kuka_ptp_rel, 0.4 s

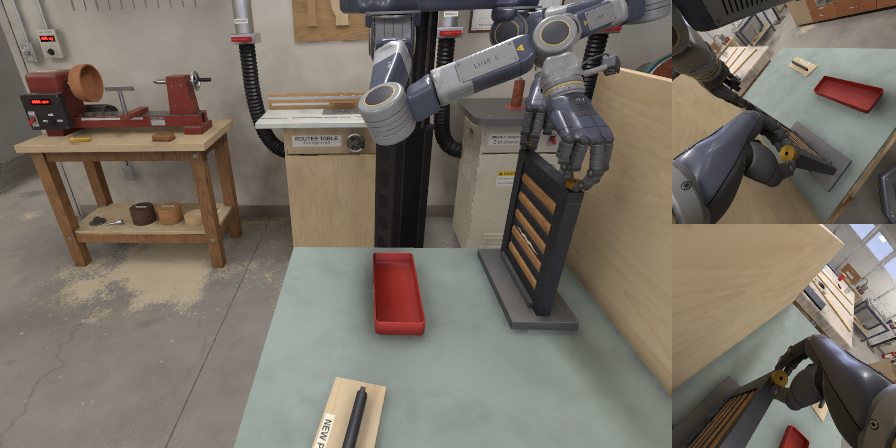R joints 33 70 -67 92 34 -96 61, 580 -176 313, 0 0 -100, 94 -33 0, 19, tips 15 28 124, 24 61 126, 6 62 125, -10 40 62, -21 39 56. L joints 22 103 -97 111 74 -51 45, 392 -56 312, 0 1 -100, -59 81 1, 19, tips 15 -29 124, 24 -63 125, 6 -62 125, -10 -40 62, -21 -39 56. Torso joints 692. Base. Camera 944 -838 578, -78 42 -47, 48 87 -3

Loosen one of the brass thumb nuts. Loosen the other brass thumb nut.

R: PTP_REL {A1 8.67, A2 -1.20, A3 2.39, A4 -2.19, A5 20.43, A6 16.90, A7 -42.27}
R: GRIP(3.9)
R: SET_ring({ring_x 0.1, ring_y -0.1, ring_z -2.5})
R: SET_little({little_x -0.4, little_y -0.7, little_z -1.3})
L: PTP_REL {A1 -13.48, A2 1.15, A3 -0.76, A4 -0.02, A5 -9.29, A6 -26.95, A7 45.85}
L: GRIP(4.1)
L: SET_thumb({thumb_x 1.3, thumb_y -7.2, thumb_z -2.8})
L: SET_index({index_x -0.6, index_y 1.9, index_z -1.0})
L: SET_middle({middle_x 0.1, middle_y 2.6, middle_z -1.5})
L: SET_ring({ring_x 0.1, ring_y -0.8, ring_z -3.1})
L: SET_little({little_x -0.8, little_y -0.9, little_z -2.6})
